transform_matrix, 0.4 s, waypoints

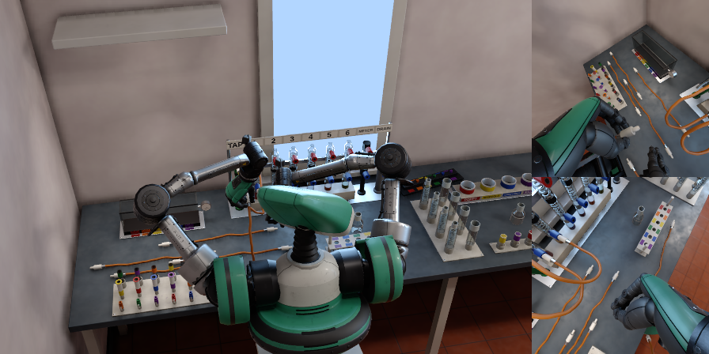R 456 31 198, 23 60 -76, 8 -79 -60, 0, tips 14 41 124, 24 48 125, 6 50 125, -10 42 60, -21 40 55. L 430 110 306, 17 -36 -92, -2 -93 36, 9, tips 14 -30 125, 24 -53 126, 6 -54 125, -10 -43 56, -22 -42 51. Base. Camera -985 264 1520, 78 -12 -62, -17 -99 -2
right matrix: 0.969 0.080 0.232 0.456 -0.079 -0.794 0.602 0.031 0.232 -0.602 -0.764 0.198; gripper: 0.000; thumb: 0.014 0.041 0.124; index: 0.024 0.048 0.125; middle: 0.006 0.050 0.125; ring: -0.010 0.042 0.060; little: -0.021 0.040 0.055
left matrix: 0.984 -0.024 0.174 0.430 0.041 -0.932 -0.361 0.110 0.171 0.363 -0.916 0.306; gripper: 0.009; thumb: 0.014 -0.030 0.125; index: 0.024 -0.053 0.126; middle: 0.006 -0.054 0.125; ring: -0.010 -0.043 0.056; little: -0.022 -0.042 0.051
base: 0.000 0.000 0.000

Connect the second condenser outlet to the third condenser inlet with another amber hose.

right matrix: 0.975 0.046 0.219 0.454 -0.100 -0.784 0.613 0.031 0.200 -0.620 -0.759 0.197; gripper: 0.004; thumb: 0.014 0.034 0.125; index: 0.027 0.061 0.128; middle: 0.006 0.059 0.126; ring: -0.010 0.041 0.062; little: -0.021 0.040 0.057
left matrix: 0.984 -0.033 0.172 0.430 0.034 -0.928 -0.371 0.111 0.172 0.371 -0.913 0.309; gripper: 0.000; thumb: 0.019 -0.056 0.116; index: 0.021 -0.041 0.121; middle: 0.005 -0.044 0.120; little: -0.021 -0.041 0.052
